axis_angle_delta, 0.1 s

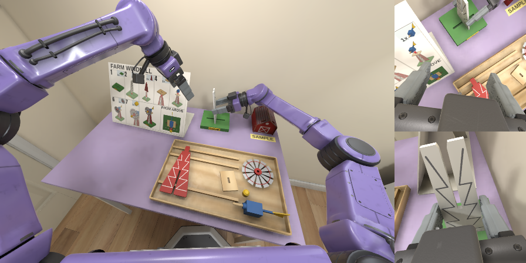R 662 -109 102, 20 87 -45, 98 -22 0, 62. L 557 42 266, 23 -37 -90, -84 -54 0, 94. Base. Camera 129 -2 515, 67 -2 -74, -3 -100 0

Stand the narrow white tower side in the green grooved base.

right position: -0.2 -1.1 0.1; rotation: 0.98 -0.18 0.00 6.6; gripper: 5.2
left position: 0.0 0.0 0.0
